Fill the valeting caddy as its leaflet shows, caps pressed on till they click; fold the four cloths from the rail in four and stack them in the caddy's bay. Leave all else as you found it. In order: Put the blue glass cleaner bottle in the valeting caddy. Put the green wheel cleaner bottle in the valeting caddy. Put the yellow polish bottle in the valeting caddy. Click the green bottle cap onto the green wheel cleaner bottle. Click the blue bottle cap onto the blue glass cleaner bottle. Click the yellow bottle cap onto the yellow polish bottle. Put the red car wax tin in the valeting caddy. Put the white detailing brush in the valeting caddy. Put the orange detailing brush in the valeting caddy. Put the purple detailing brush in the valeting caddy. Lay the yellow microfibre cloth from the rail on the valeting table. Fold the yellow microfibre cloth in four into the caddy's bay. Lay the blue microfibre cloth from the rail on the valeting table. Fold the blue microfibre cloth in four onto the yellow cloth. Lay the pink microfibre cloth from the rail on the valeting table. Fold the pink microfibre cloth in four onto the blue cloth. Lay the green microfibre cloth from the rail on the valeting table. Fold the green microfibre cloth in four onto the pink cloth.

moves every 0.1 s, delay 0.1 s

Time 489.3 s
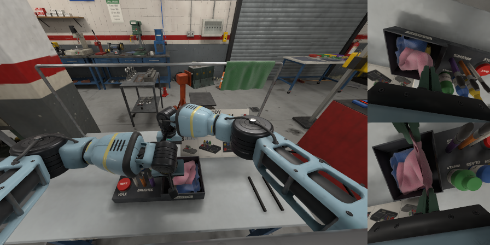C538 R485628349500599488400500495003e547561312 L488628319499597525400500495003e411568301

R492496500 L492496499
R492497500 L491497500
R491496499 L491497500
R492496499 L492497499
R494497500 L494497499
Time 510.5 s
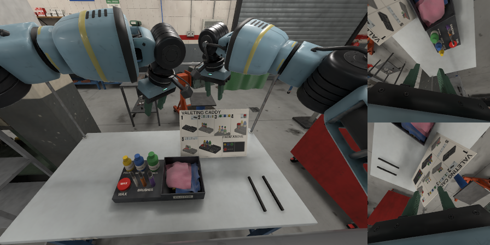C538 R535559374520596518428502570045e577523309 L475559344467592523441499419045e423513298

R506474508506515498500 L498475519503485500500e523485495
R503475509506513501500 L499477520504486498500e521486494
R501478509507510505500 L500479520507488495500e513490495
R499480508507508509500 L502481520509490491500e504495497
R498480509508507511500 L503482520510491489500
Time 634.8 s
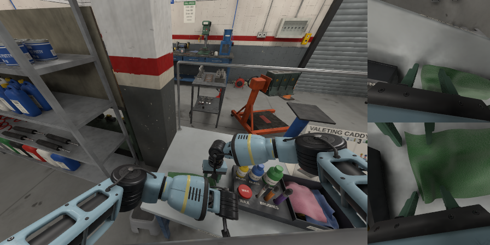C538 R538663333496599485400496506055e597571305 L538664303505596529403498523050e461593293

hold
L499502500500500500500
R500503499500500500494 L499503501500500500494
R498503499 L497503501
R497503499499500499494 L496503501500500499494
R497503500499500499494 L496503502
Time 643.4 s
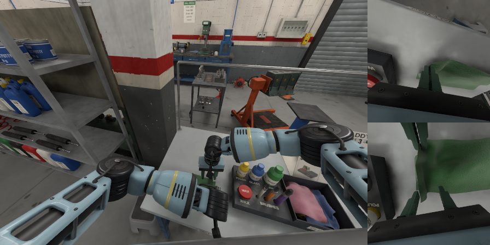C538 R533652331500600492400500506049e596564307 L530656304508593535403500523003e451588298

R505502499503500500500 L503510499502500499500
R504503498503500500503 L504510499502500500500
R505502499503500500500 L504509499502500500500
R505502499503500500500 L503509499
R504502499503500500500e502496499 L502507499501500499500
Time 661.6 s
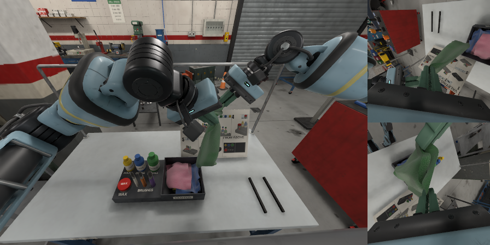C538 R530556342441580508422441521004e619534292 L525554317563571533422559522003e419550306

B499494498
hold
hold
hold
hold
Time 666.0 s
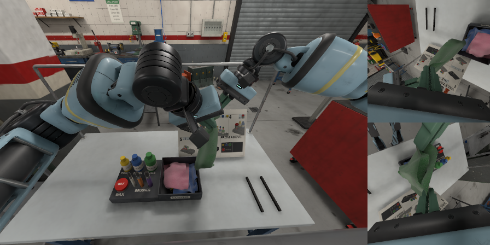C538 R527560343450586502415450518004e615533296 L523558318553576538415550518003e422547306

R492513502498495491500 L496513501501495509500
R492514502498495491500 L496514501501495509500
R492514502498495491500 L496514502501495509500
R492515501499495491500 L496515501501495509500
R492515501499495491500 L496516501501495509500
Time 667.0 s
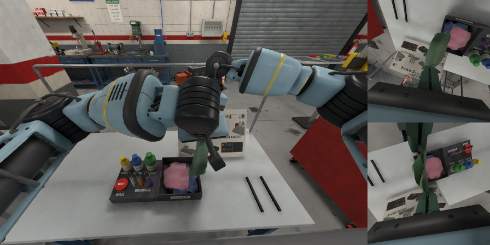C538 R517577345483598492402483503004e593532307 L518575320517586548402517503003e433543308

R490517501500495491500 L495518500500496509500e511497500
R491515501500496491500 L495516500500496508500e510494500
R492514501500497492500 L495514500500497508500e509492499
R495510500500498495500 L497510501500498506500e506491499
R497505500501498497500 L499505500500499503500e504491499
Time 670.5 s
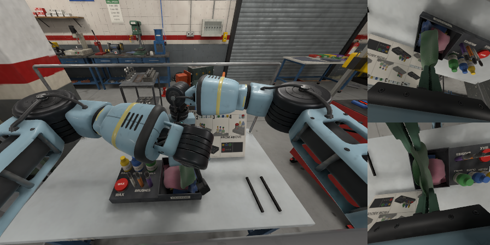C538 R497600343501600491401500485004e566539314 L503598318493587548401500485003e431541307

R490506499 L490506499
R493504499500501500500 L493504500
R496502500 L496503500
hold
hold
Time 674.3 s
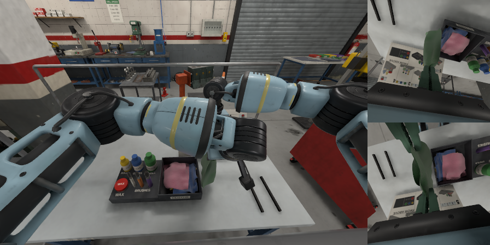C538 R528597345500600491400500494004e593537308 L531595320497587548400500494003e457539305

R480503499500499500500 L480503499
R480502499 L481502499500499500500
R480501499500499500500 L481502499
R480502499 L481502499500499500500
R480502499500499500500 L481503499
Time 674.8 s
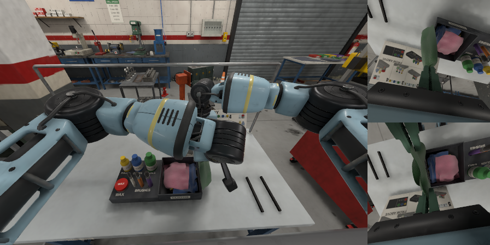C538 R517598345501600491400500492004e585538311 L521596320497587548400500493003e447540307

R480503499 L481503499500499501500e484497500
R481504499501499500500 L481503499
R481505498 L481504499500499500500
R481506498 L481506498
R481505499 L481506498
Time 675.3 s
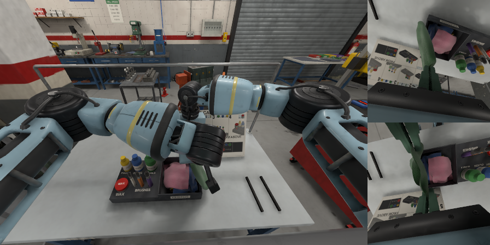C538 R507600344501600491400500491004e576539313 L510598319496588548400500491003e438540308

R481505499 L481506499
R482507499 L481507499
R482508499 L482507499
R483508499500501500500 L482508499500501500500
R483508499 L482509498e483500498
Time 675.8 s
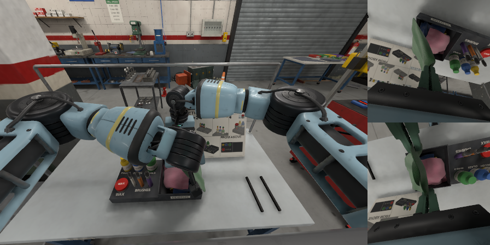C538 R497603344501600491400500491004e566542314 L500601319496588548400500492003e428542307

R484509498500501500500 L483509498500502500500
R485510498500502500500 L484509499
R485510499e484503499 L484510499500501501500
R485511499500501500500 L484511499500501501500
R486511499 L485511499
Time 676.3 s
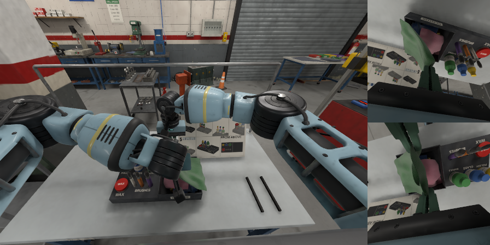C538 R488608343501600491400500494004e558544314 L491607318497588548400500494003e419543305

R487512499 L486512499
R488510500 L488511499
R490509500 L490509499
R493506500 L493506499
R496504500 L496504500
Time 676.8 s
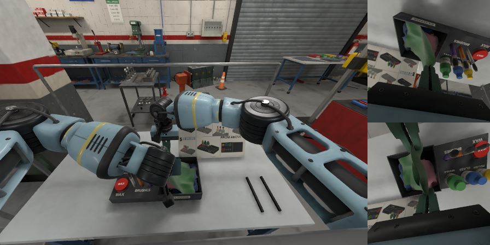C538 R482614342500600491400500495004e551548313 L485612317497588548400500495003e412547304

L498502500
hold
R500500500
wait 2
R499501500 L499502500
R498503500 L498504500
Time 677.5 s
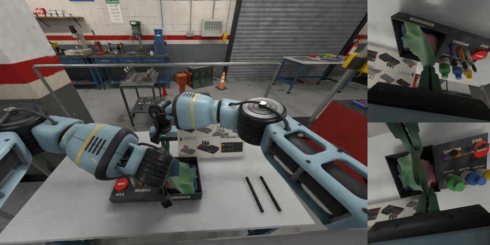C538 R481615342500600491400500494004e549549313 L484613317497588548400500495003e411547303

R496507499 L496507499
R494510499 L494510499
R493513499 L493513499
R492515499 L492515499
R493516498500500501500 L494515499e497506499
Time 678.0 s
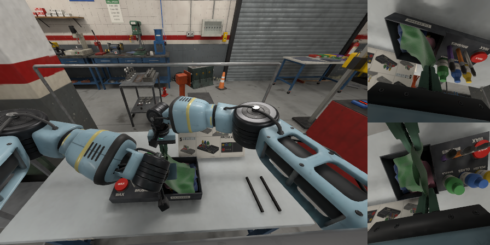C538 R478620342500600491400500494004e546551313 L481618317497588548400500495003e409550303

R495515498500500502500 L496516498500500502500e502505501
R499515499500500503500 L500516498500500503500
R502514499500500504500 L503515499500500504500
R505513499500500504500 L506514499500500504500
R508511499500500504500 L509512499500500504500
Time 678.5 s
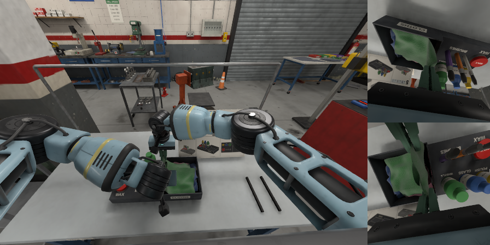C538 R477628341496599491400495494004e546556312 L480626316493587548400495495003e411554303

R511510499500500504500 L512511499500500504500
R512508500500500504500 L514509500500500504500
R513508500499500504500 L514509500499500504500
R513508499499500504500 L514509500499500504500
R513509499 L514510499500500503500
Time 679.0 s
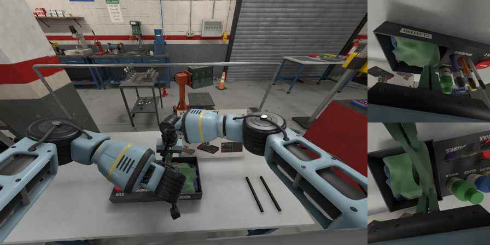C538 R483633341488599491401488495004e556559314 L487632316487587548401488495003e421559306

R512509500500500502500 L513510499500500502500e520505502
R512509500500500502500 L513511500500500502500
R512509500500500502500 L513510500500500502500
R512511500 L513512500
R512512500500500501500 L512512500500500501500
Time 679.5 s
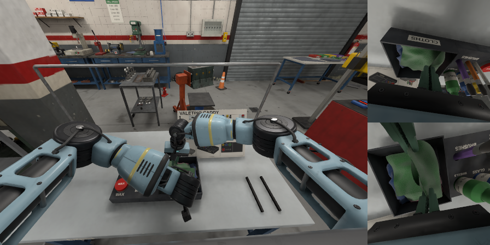C538 R490638341485598491401484495004e564562314 L494637316483586548401484495003e432563307

R511511500500500501500 L511513500
R510511500500500501500 L510513500500501501500
R509511500 L509512500
R507510500 L508510500
R504507500 L506507500
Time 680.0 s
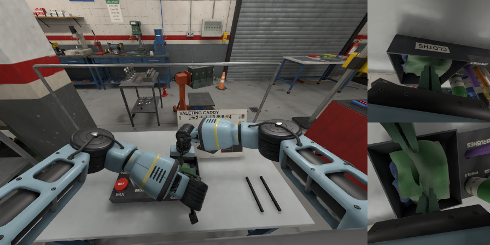C538 R495644341483598491402483495004e569565313 L500644316483586548402483495003e439568306

R503505500 L503505500
hold
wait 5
L499500500
hold
hold
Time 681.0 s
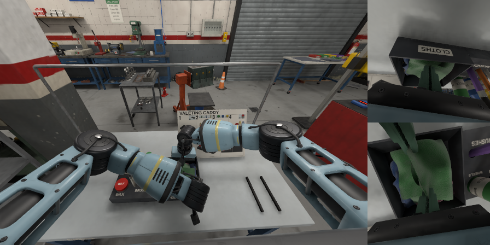C538 R496646341483598491402483495004e570567313 L501646316483586548402483495003e440570306

hold
hold
R500500500500500500514 L500500500500499500515
hold
hold
hold
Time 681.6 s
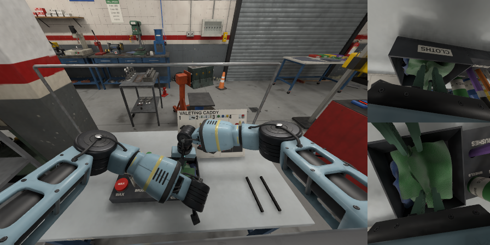C538 R496645341483598491402483495018e570567313 L501646316482586548402483494018e440570306

hold
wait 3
R500500500500500500540 L500500500500501500540
R500499500500500499540 L500499500500500499540
R500499500500500498540 L500499501500500498539
R500498501500500497527 L500498501500500497500
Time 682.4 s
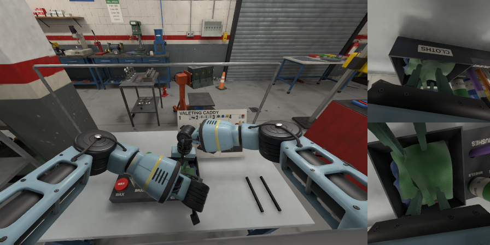C538 R496645341484598491401484495041e570566313 L501646316483586548401484495043e440570306

R500498501500500497500 L500498500500500497500
R499498500500500497500 L500498500500500497500
R500499499500500497500 L500499500500500497500e496496501
R500499500 L500499500
hold
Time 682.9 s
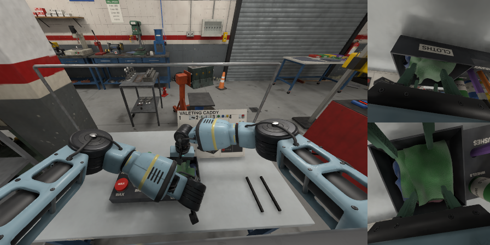C538 R496644341490599491401489495061e567565313 L501645316488587548401489495060e437569306

hold
hold
R500498500500500499500 L500498500500500499500
R501495501500500498497 L499496501500500498500
R501491502500500497500 L498493503501500497500
R501489503500500496500 L497492503501500496497
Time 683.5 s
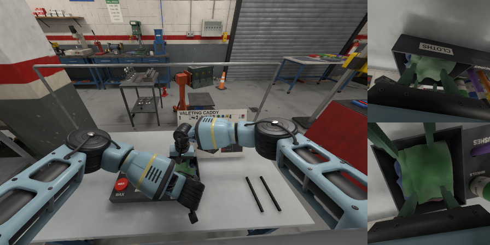C538 R496643341492599491401491495058e566564313 L500644317490587548401491495060e436568306

R498491504501500496500 L495493503500500496500
R494495504501500496500 L491496504500500496500
R492501504500500496500 L489499504500500496500
R491504504500500496500 L489502503500500497500
R493508502 L491506502500500498500
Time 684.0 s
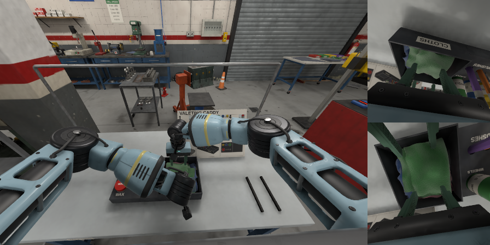C538 R494640344499600491400498495058e561562314 L497641318496588548400499495057e428566306

R495510501 L495509502
R498512501 L498511501
R500513501 L500512500
R500514500 L500512500
R500513499 L500512500e503504500
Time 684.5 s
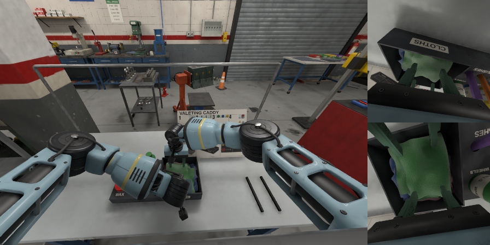C538 R492646344500600491400500495058e556566313 L495647319497588548400500495057e425569305

R500512500 L500512500
R501512500 L501511500
R503508500 L503507500
R505504500 L505503500
R506501501500500500497 L506501500
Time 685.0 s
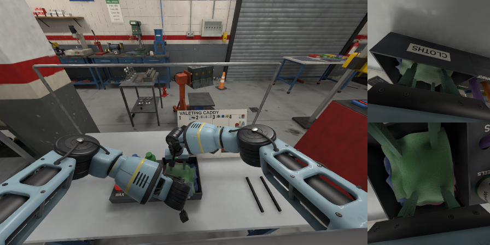C538 R493652344500600491400500495058e555569312 L496652319497588548400500495057e427572304

R506500500500500500508 L507500500
R507500500500500500490 L507500500500500500497
R507500501 L506500500
R505500501500500500505 L504500500
R503500500 L503500500
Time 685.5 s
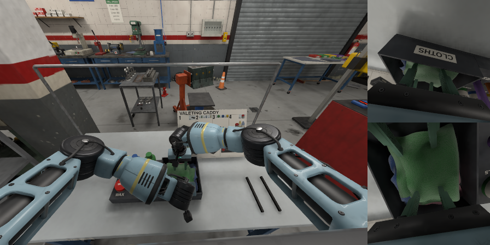C538 R497652344500600491400500495047e558569312 L499652319497588548400500495054e430573304

R501500500
hold
L500500501500500500503
L500500500500500500503
hold
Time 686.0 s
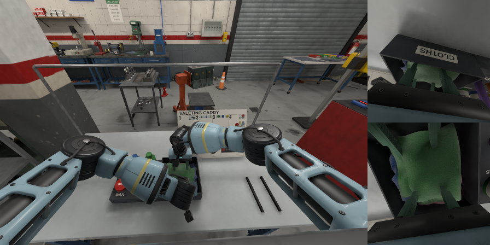C538 R497652344500600491400500495057e559569312 L499652319497588548400500495057e431573304

L500500500500500500497
hold
hold
hold
R500498500500500500503 L500498500500500500504
R499496500500500500509 L499495500500500500511
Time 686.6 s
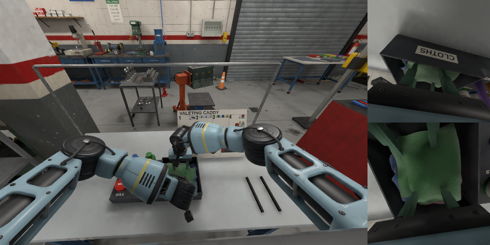C538 R497652344500600491400500495058e559569312 L499652319497588548400500495054e431573304

R498492500 L498491500
R498490500500500499507 L497489500500500500507
R497490500e496491501 L497489500500500499500e496490502
R495493499500500499511 L496492500500500498511
R494497500500500497500 L495496501500500497500
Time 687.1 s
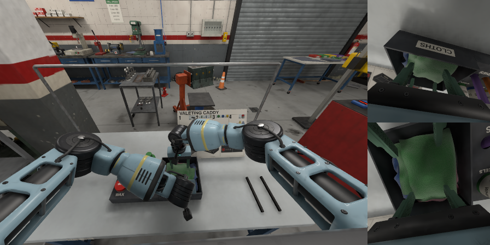C538 R496648344501600491400501495079e558566313 L498647319498588548400501495079e429570305

R494501501500500495505 L494500501501500496505
R495504501500500496500 L494504501501500496500
R497506501500500497500 L496507500500500497500
R499509500 L498509500
R500510500 L500510500
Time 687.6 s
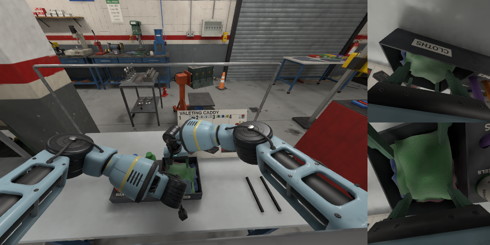C538 R493649344507599491400507495089e551567312 L496648319503587549400507495088e423571304

R500511500 L500512500
R500511500 L500512500
R500511500 L500511500
R500511500 L500510500
R500509500 L500508500
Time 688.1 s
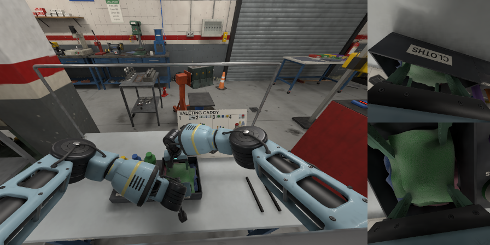C538 R493655344507599491400507495089e549570311 L496654319503587549400507495088e424575303

R500506500 L500505500
L500503500
hold
hold
hold
R501499500 L500498500e501495502
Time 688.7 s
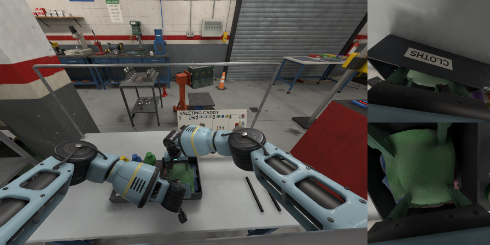C538 R493657345507599491400506495089e548572310 L496656319503587549400507495088e424576303

R501496500 L500495500
R500492500500500500500 L500491501
R500488500 L500487501500500501500
R500484500500500501500 L500483500
R500481500 L500482500500500501500
